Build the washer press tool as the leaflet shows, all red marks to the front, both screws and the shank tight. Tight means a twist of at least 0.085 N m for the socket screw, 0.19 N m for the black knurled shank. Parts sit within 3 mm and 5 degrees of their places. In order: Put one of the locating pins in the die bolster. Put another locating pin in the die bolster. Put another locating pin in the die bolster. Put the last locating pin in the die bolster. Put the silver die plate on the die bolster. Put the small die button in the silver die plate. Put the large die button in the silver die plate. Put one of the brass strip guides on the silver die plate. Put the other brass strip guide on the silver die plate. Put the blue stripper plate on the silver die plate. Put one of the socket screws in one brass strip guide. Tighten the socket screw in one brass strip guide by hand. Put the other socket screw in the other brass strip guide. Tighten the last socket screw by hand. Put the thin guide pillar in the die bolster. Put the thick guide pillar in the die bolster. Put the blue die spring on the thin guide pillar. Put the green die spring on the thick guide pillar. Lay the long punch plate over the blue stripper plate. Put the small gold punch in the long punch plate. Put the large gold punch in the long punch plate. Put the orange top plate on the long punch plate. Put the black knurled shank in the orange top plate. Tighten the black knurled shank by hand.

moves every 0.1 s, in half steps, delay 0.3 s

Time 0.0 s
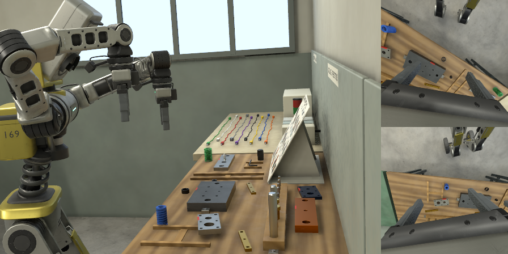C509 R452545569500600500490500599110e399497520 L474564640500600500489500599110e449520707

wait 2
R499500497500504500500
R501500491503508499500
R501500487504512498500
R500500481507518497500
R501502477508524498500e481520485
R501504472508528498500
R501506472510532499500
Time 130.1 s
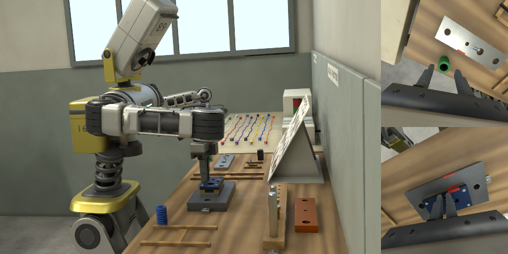C509 R504607621499600499548501588009e506550550 L512605754500600500504500400050e440560751

R501498503503620499500
R501498503501620498500
R501498503501620498500
R501498503501622498500
R501498503501622498500
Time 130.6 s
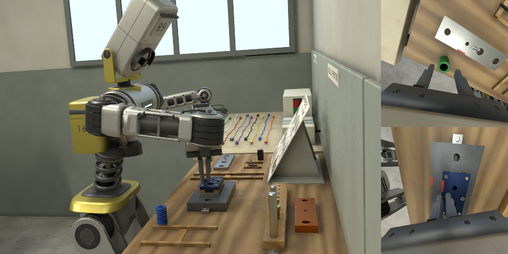C509 R504607621499600500600501496009e506553549 L511605754500600500504500400050e440560751

R501498503501620498500
R502496504501620498500
R502496504501620498500
R502496504501620498500
R502496501501620498500
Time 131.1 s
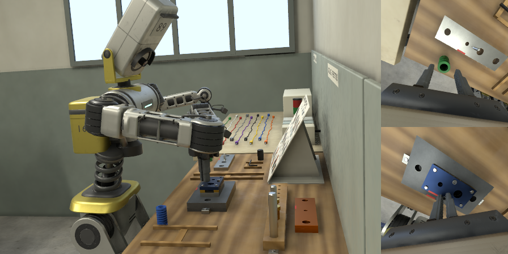C509 R504607621500600500541500409009e505557549 L511605754500600500504500400050e440560751

R502496501501622498500
R502496501501622498500
R502496501501612498500
R502496501500570500500
R502496501500528500500
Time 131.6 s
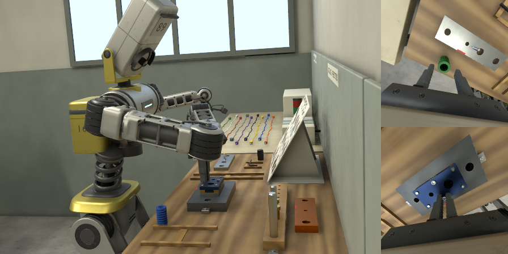C509 R504607621500600500437500422009e504562550 L512605754500600500504500400050e440560751

hold
hold
R502496501501498498510
R502496501501498498508
hold
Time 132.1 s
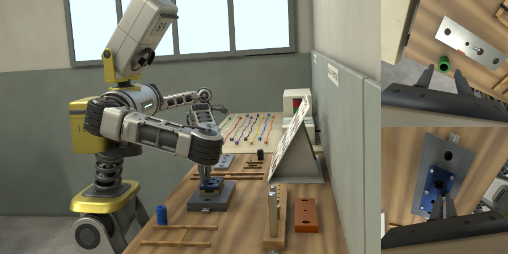C509 R504607621500600499406500467009e504564551 L511605754500600500504500400050e440560751

hold
R500502500500492500500
R500500500500450500500
R500500500499406502500
R498500499499384502500
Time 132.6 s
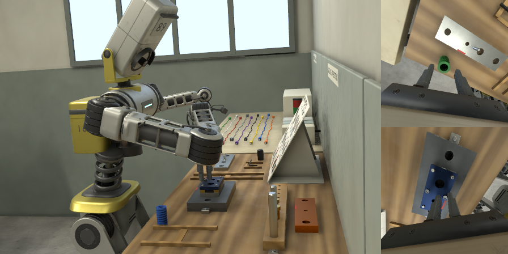C509 R504606622501600500406501466017e504564551 L511605754500600500504500400050e440560751

R498502499500380500500
R500500500500380500500
R500500500500380500500
R500500500500380500500
R500500500500380500500
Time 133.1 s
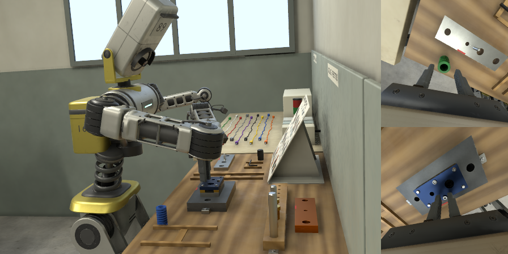C509 R504607622500600500458500409017e505560550 L511605754500600500504500400050e440560751

R500500500500380500500
R500500500500378500500
R500500500500378500500
R500500500500380500500
R500500500500380500500
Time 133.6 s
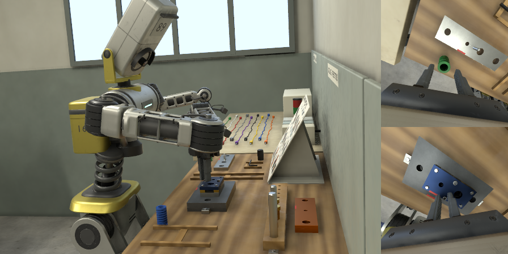C509 R504607622500600500562500422017e505556549 L511605754500600500504500400050e440560751

R500500500500380500500
R500500500500380500500
R500500500499380502500
R500500500500380500500
R500500500500378500500
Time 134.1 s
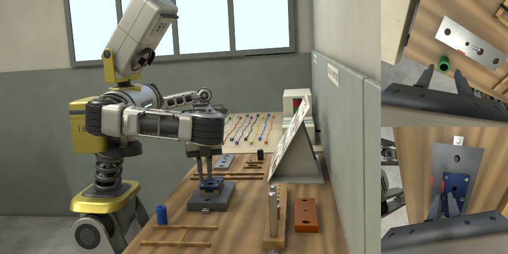C509 R504607622500600500598500521017e506552549 L511605754500600500504500400050e440560751

R498502499500378500500
R500500500500380500500
R500500500500380500500
R500500500500380500500
R500500500500380500500
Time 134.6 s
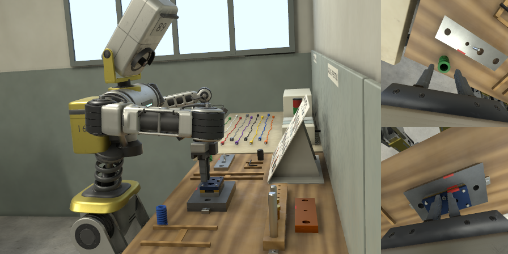C509 R504607622500600500525500597017e506549550 L511605754500600500504500400050e440560751

R500500500500388500484
R500500500498428499500
R500500500500472500500
hold
R500500500500508500500
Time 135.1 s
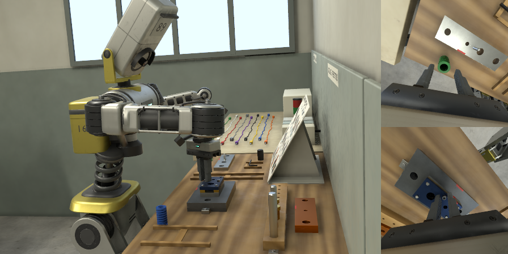C509 R504607622500600500426500567009e506547550 L511605754500600500504500400050e440560751

R500500500500550500500
R500500500500594500500
R500500500500616500500
R499500502500620500500
R499500502500620500500
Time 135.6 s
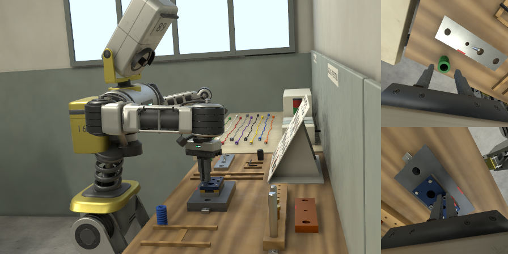C509 R504607622500600500428500569008e506547550 L512605754500600500504500400050e440560751

R499500502500620500500
R499500502500622500500
R499500502500622500500
R499500502500620500500
R501500503501620498500
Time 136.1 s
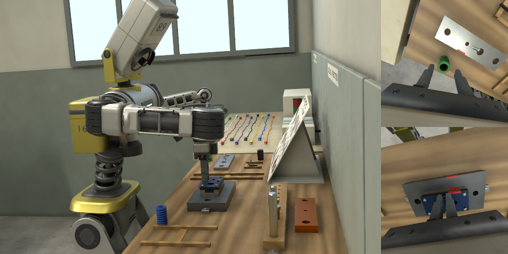C509 R504607621500600499527501596008e506549550 L512605754500600500504500400050e440560751

R500500504501620498500
R500500504501620498500
R500500504503620499500
R501500503503620499500
R501500503501620498500
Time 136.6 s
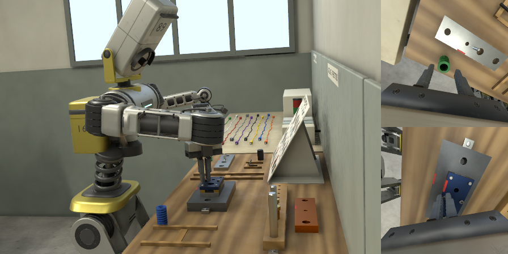C509 R504607621500600499598501518008e506552550 L511605754500600500504500400050e440560751

R502500504501620498500
R502500504501622498500
R502500504501622498500
R502500504501620498500
R502500504501620498500
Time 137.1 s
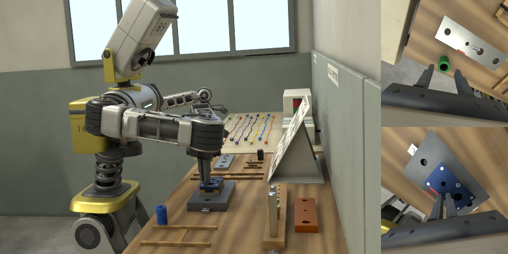C509 R504607621500600500561500420008e505556549 L511605754500600500504500400050e440560751

R503500502501620498500
R503500502501620498500
R503500502501622498500
R502500501501614498510
R502500501501572498508
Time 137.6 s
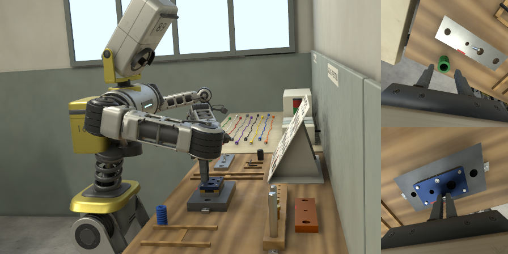C509 R504607621500600500456500410008e504561550 L511605754500600500504500400050e440560751

hold
R500500500500504500500
R500500500500492500500
R500500500500450500500
R500500500500406500500
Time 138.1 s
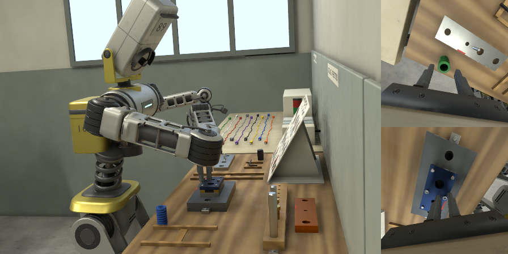C509 R504607622501600500406501466016e504565551 L511605754500600500504500400050e440560751

R500500500500384500500
R500500500500380500500
R500500500500380500500
R500500500500380500500
R500500500500380500500
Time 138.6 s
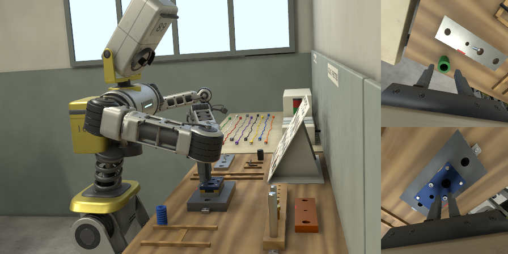C509 R504607622500600500439501421016e504562550 L511605754500600500504500400050e440560751

R500500500500378500500
R500500500500378500500
R500500500500380500500
R500500500500380500500
R500500500500380500500
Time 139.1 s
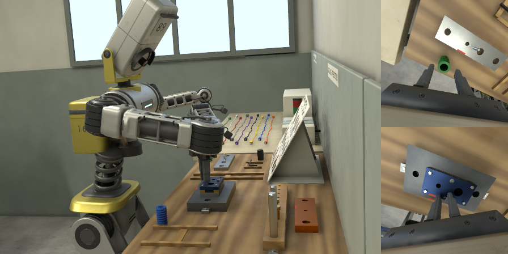C509 R504607622500600501544501410016e505557549 L511605754500600500504500400050e440560751

R500500500500380500500
R500500500500380500500
R500500500500380500500
R500500500500378500500
R500500500500378500500
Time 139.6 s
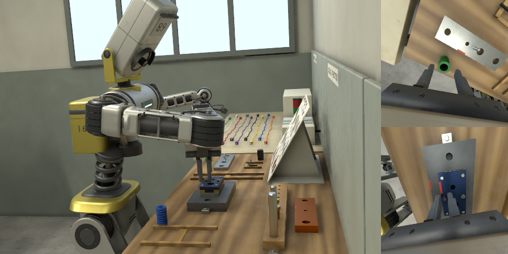C509 R504607622499600500600501499016e506553549 L511605754500600500504500400050e440560751

R500500500500380500500
R500500500500380500500
R500500500500380500500
R500500500500380500500
R500500500498380499500
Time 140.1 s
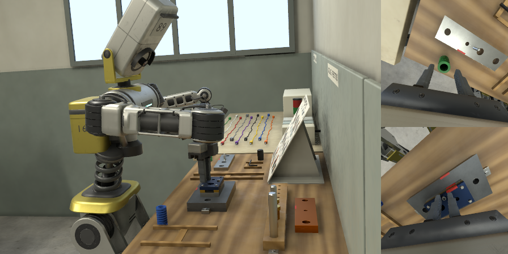C509 R504607622500600500546500589016e506550550 L511605754500600500504500400050e440560751

R500500500498378499500
R500500500500386500500
R500500500499428502500
hold
R500500500500496500500
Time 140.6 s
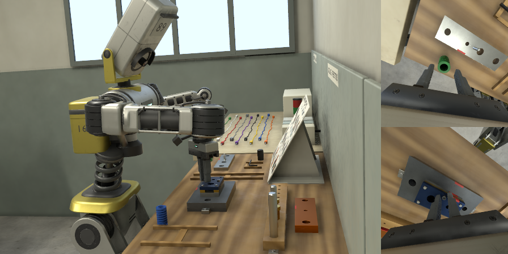C509 R504607622501600499441501580016e507547550 L511605754500600500504500400050e440560751

hold
hold
R500500500500502500484
hold
hold
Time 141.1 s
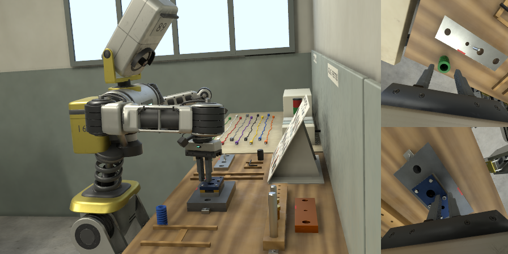C509 R504607622500600500418500557016e507547550 L511605754500600500504500400050e440560751

hold
R500500500500508500500
R500500500500548500500
R500500500500594500500
R500500500500616500500
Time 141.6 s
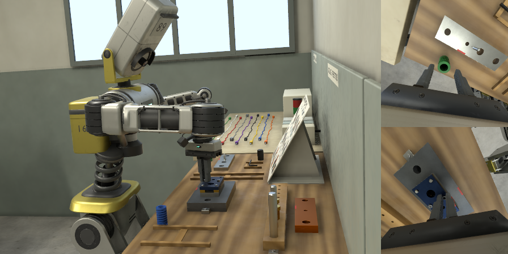C509 R504607622500600500419500558008e507547550 L512605754500600500504500400050e440560751

R499500502500620500500
R499500502500620500500
R499500502500620500500
R499500502501620498500
R499500502501620498500
